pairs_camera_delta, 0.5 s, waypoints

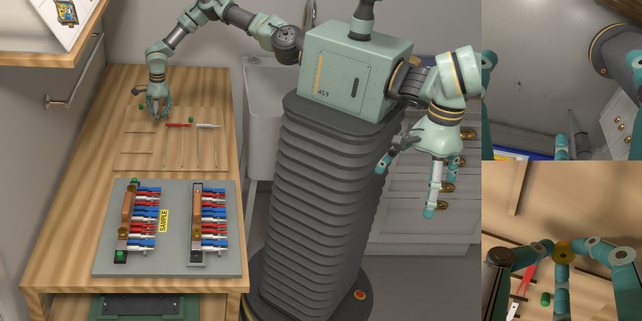R -323 -181 1915, -7 82 57, 3 -57 82, 22, tips 0 -18 146, 18 10 146, -16 10 147. L 350 47 954, -7 82 57, -81 -38 45, 142, tips 0 82 147, 71 -41 147, -71 -41 147. Base. Camera 1818, 7 -82 -57

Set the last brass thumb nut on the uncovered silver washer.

R: position x=+73 y=+93 z=-157 rotation rx=+2.4 ry=-30.0 rz=-20.8 grip=-15 thumb thumb_x=+0 thumb_y=+4 thumb_z=-2 index index_x=-5 index_y=-3 index_z=-2 middle middle_x=+6 middle_y=-4 middle_z=-3 | L: position x=-1 y=+0 z=+0 rotation rx=+0.0 ry=+0.0 rz=+0.0 | base forward=+0 left=+0 turn_left=+0.0
